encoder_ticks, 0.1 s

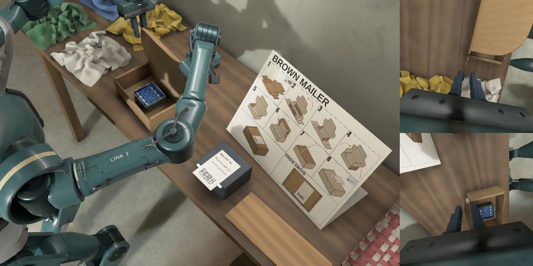R joints 96 27 -84 63 -80 96 -45, 573 -154 165, -5 17 -98, -99 11 7, 21. L joints 97 17 -87 46 103 -98 -65, 601 140 164, -9 -16 -98, -99 11 7, 17. Torso joints 310. Base. Camera 8 -779 1094, 40 43 -81, 73 -68 0
3140,2350,1092,2765,1142,3145,1533,21,3155,2240,1055,2567,3214,933,1303,17,310,0,0,2048

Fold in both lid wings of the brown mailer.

3140,2350,1092,2765,1142,3145,1534,0,3155,2240,1055,2567,3214,933,1303,0,310,0,0,2048
